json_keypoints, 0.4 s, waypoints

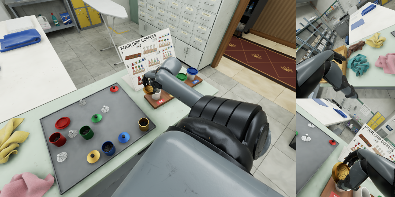R 402 -468 140, 3 0 -100, 96 -27 2, 53, tips 16 11 124, 27 81 124, 6 80 124, -13 42 57. L 429 466 364, 0 0 -100, -98 -19 0, 96, tips 17 13 122, 29 -106 123, 6 -107 125, -18 -107 121. Base. Head -52 50. Camera 97 -60 660, 39 -50 -77, -79 -62 0
{"right": {"points": [399.1, -468.1, 259.6, 367.3, -457.6, 138.7, 437.5, -477.5, 140.6], "thumb": [16.2, 11.1, 123.5], "index": [26.7, 81.1, 124.3], "middle": [5.6, 80.2, 124.2], "ring": [-13.5, 41.9, 56.6]}, "left": {"points": [429.8, 466.3, 483.7, 372.3, 455.0, 363.9, 486.3, 476.5, 363.4], "thumb": [16.9, 12.7, 121.9], "index": [29.1, -106.0, 123.5], "middle": [5.6, -106.9, 124.6], "ring": [-18.0, -107.0, 121.0]}, "base": [0.0, 0.0, 0.000], "head": [-0.906, 0.881]}

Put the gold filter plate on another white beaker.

{"right": {"points": [365.9, -587.1, 267.1, 344.1, -572.5, 146.4, 394.0, -603.3, 147.9], "thumb": [17.5, 23.5, 122.6], "index": [25.7, 74.5, 123.7], "middle": [5.6, 74.7, 123.3], "ring": [-13.3, 41.2, 57.1]}, "left": {"points": [429.8, 466.0, 483.7, 372.3, 454.8, 364.0, 486.3, 476.3, 363.5]}}
